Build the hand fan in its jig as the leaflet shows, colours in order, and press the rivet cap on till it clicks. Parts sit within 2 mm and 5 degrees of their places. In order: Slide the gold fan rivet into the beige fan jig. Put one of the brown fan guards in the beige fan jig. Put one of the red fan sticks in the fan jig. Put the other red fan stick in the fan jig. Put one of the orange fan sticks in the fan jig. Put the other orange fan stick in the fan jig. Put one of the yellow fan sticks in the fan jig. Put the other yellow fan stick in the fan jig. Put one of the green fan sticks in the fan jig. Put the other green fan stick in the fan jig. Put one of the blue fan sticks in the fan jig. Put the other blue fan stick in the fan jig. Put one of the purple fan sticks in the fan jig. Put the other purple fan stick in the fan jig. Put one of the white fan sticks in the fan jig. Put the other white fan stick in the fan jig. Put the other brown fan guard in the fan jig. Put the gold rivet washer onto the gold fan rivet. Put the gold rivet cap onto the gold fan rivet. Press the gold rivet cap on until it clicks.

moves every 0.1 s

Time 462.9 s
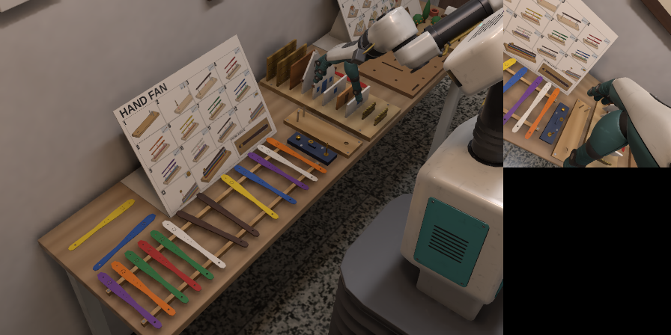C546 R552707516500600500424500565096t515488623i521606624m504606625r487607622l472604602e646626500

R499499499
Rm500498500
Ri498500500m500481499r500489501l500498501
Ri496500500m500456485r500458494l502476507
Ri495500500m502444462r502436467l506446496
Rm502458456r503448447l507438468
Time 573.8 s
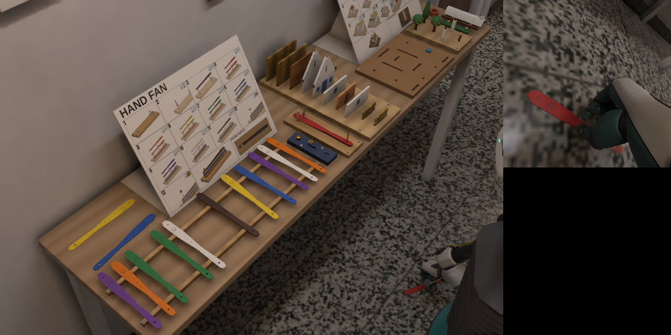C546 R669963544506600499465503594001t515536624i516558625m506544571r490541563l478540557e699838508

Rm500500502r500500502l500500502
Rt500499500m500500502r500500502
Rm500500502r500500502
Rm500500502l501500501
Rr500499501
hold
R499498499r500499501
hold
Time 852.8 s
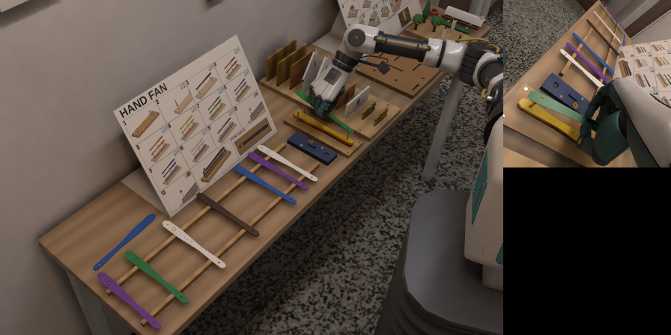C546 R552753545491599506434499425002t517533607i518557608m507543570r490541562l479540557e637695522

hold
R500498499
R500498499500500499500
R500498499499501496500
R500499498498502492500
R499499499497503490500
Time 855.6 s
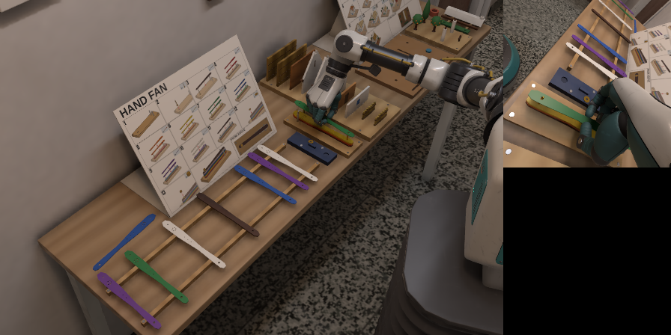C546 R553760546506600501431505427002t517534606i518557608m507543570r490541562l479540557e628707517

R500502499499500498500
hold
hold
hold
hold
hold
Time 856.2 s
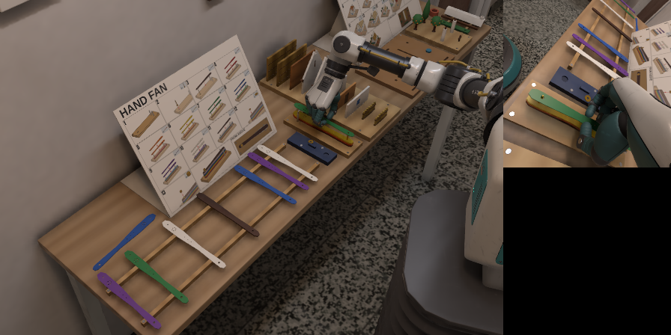C546 R553761546508600500431505427002t517534606i518557608m507543570r490541562l479540557e626709517

R501494499501500502500
R502491498502500504500
hold
R501497498500500502500
R500499498
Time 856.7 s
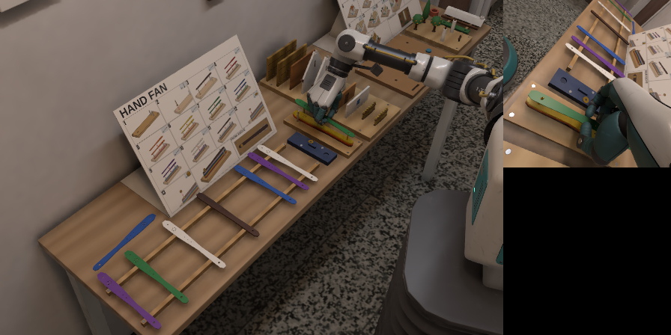C546 R553759546504600501431503427002t517534606i518557608m507543570r490541562l479540557e630706518

R500500499
R500500500
R499500500
R499501500499500499500
R500502499499500498500
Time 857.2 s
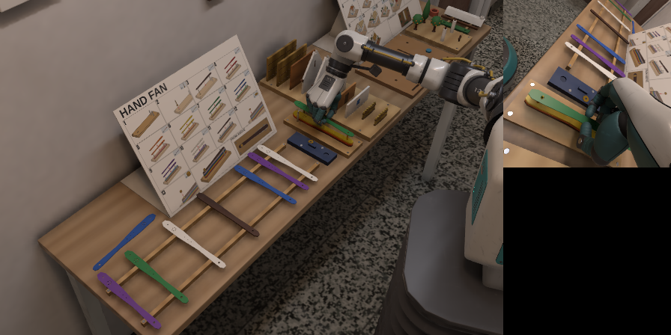C546 R553761546504600500431503427002t517534606i518557608m507543570r490541562l479540557e628707518

R501501498499500498500
hold
hold
R501495498501500501500
R502491498502500502500t500501500
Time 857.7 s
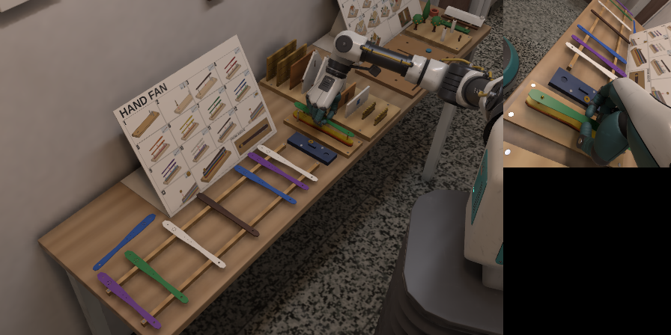C546 R553760546505600500431504427002t517534606i518557608m507543570r490541562l479540557e627707517

R502492498502500502500
R501497498
R500500499
hold
R499500499
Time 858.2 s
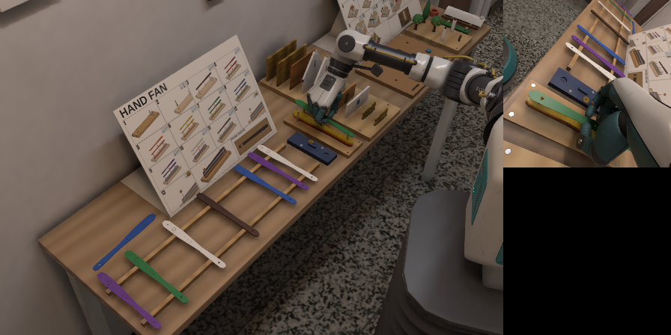C546 R553760546504600502431504427002t517533607i518557608m507543570r490541562l479540557e630706518

R499500500
R500501500499500499500
R501502499498500498500
hold
hold
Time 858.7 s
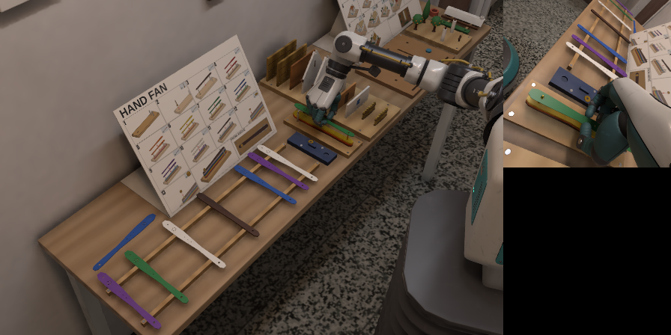C546 R553761546505600500431503427002t517533607i518557608m507543570r490541562l479540557e627708517

hold
R501494498502500501500
R501491497504500501500
hold
R501497498
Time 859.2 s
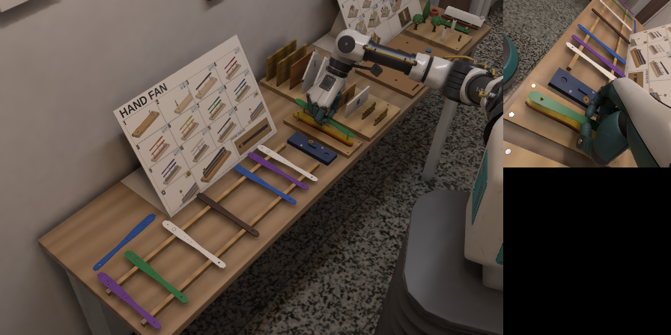C546 R553759546505600503431505427002t517533607i518557608m507543570r490541562l479540557e630706518

R501499499
R500500499
R500500500
R499500500
R499501500499500499500
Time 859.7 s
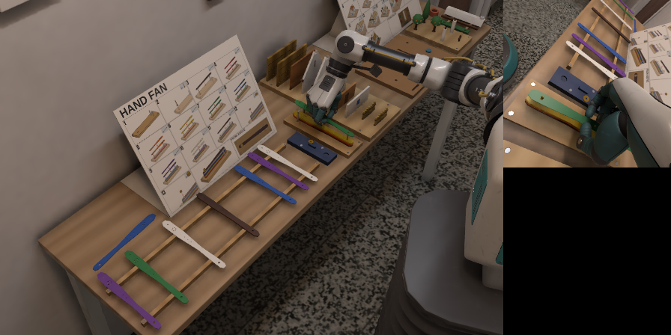C546 R553760546505600503431505428002t517533607i518557608m507543570r490541562l479540557e629706518

R500502499498500498500
R501501498
hold
hold
hold
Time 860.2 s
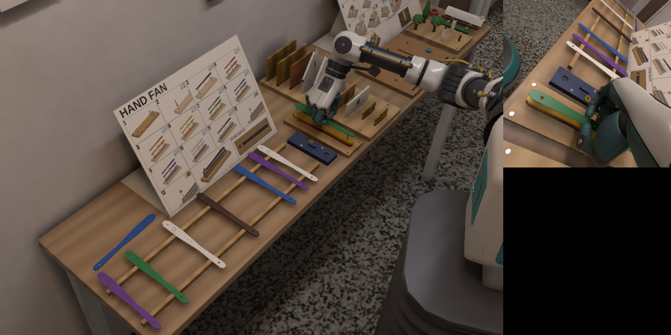C546 R553761546506600501431505427002t517533607i518557608m507543570r490541562l479540557e627708517

R500494499
R500490499
R500487498
R501485498
R500485497
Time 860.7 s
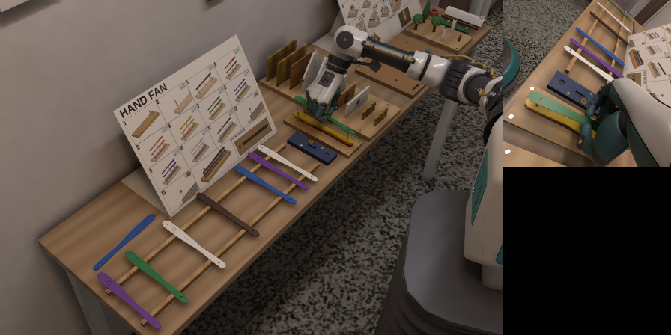C546 R553756546506600501431505427002t517533607i518557608m507543570r490541562l479540557e628706518

R499485496
R499490496
hold
hold
hold
R501504500
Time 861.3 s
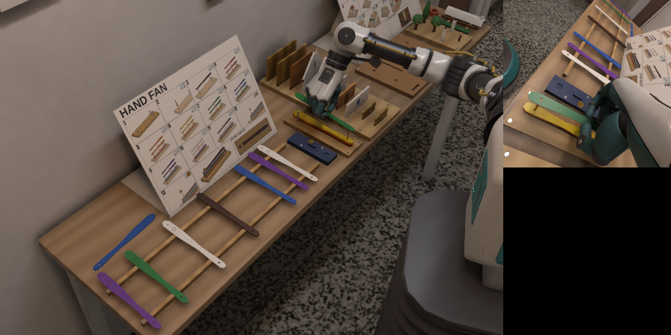C546 R552753545506600501431505427002t517533607i518557608m507543570r490541562l479540557e629704519

R502509501499500499500
R502510501
R501508500
R501507499
R502505498
